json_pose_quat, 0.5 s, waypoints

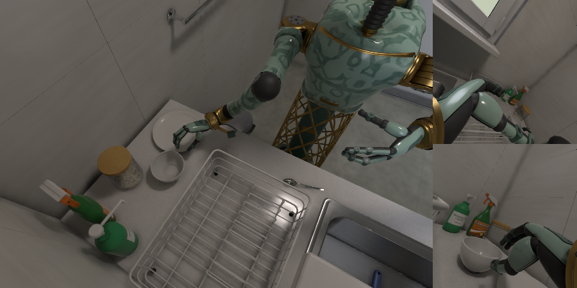R 463 -357 83, 71 -17 -68, 45 -63 63, 32, tips 13 17 104, 18 62 105, 4 62 105. L 366 59 354, 1 -99 -11, -99 -3 14, 81, tips 13 10 103, 18 -89 104, 3 -89 105. Camera 735 -46 751, -43 -28 -86, -51 86 -2
{"right": {"position": [0.463, -0.357, 0.083], "rotation": [0.239, 0.844, 0.357, 0.320], "gripper": 0.032, "thumb": [0.013, 0.017, 0.104], "index": [0.018, 0.062, 0.105], "middle": [0.004, 0.062, 0.105]}, "left": {"position": [0.366, 0.059, 0.354], "rotation": [0.500, 0.566, -0.485, 0.441], "gripper": 0.081, "thumb": [0.013, 0.010, 0.103], "index": [0.018, -0.089, 0.104], "middle": [0.003, -0.089, 0.105]}}

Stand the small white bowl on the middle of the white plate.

{"right": {"position": [0.473, -0.332, 0.089], "rotation": [0.285, 0.808, 0.425, 0.292], "gripper": 0.035, "thumb": [0.013, 0.015, 0.104], "index": [0.018, 0.063, 0.105], "middle": [0.004, 0.063, 0.105]}, "left": {"rotation": [0.500, 0.566, -0.485, 0.442]}}
